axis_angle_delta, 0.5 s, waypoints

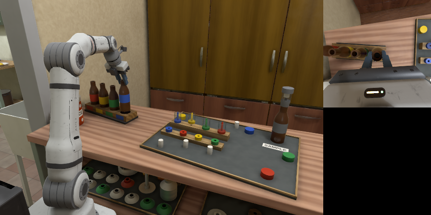R 629 134 1344, 44 -2 -90, -5 -100 0, 27. Base. Camera -334 -500 1662, 85 37 -38, 39 -92 -1

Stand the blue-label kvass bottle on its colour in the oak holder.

position: -0.3 0.1 -1.3; rotation: -0.05 -1.00 0.05 0.1; gripper: 0.0
base: 0.0 0.0 0.0
